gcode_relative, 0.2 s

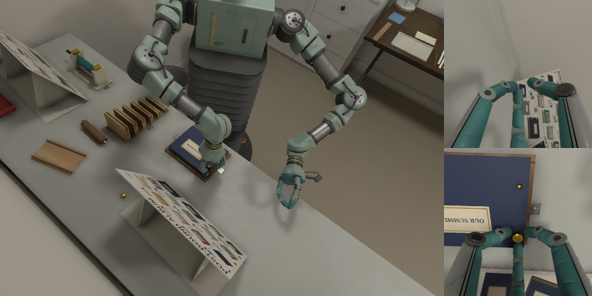R 514 -6 52, 0 -1 -100, 87 49 0, 25, tips 0 -21 147, 18 11 147, -18 10 146. L 643 285 90, 98 -17 -8, 11 16 98, 12, tips 0 27 147, 8 -4 147, -5 -3 145. Base. Camera 1060 -15 968, -57 4 -82, -10 99 12

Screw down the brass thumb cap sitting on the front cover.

T1 G91 G1 X0.0 Y-0.2 Z0.4 A0.0 B-0.1 C0.2 S25.7
T2 G91 G1 X0.0 Y0.0 Z0.0 A0.0 B0.0 C0.0 S10.0
